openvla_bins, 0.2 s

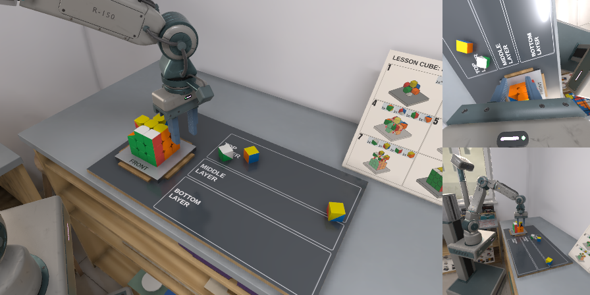R -84 -32 716, 0 76 65, -72 45 -53, 39. Camera 1351, 1 -76 -65

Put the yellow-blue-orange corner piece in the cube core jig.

174 131 139 127 146 141 89
